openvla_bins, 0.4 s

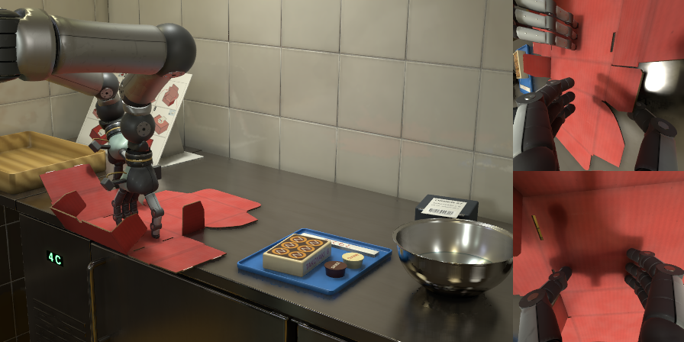R -263 124 1768, -1 96 28, -72 -20 66, 82, tips 0 -51 145, 23 49 147, 0 49 147, -23 49 147. L -309 45 1945, 31 89 -33, -61 45 65, 73, tips 0 47 145, 23 -44 147, 0 -44 147, -23 -44 147. Base. Camera 632, 0 -96 -28

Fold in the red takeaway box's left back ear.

129 131 129 128 128 128 165 128 128 128 128 128 128 128 128 128 128 128 127 128 128 127 128 128 128 146 128 128 128 128 128 128 128 128 128 128 128 128 128 128 128
